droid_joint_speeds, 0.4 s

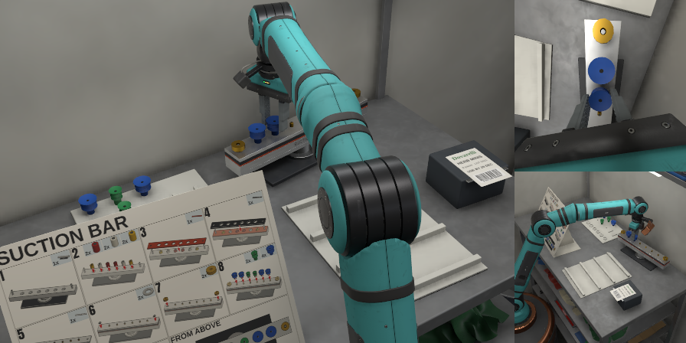R joints 29 21 70 1 89 49, 772 -387 122, 0 1 -100, 98 21 0, 36. Base. Camera -123 393 849, 63 -51 -59, -65 -76 -4

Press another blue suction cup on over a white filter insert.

[0.00, 0.00, 0.02, -0.01, -0.02, 0.00, 0.57, 0.000, 0.000, 0.000]
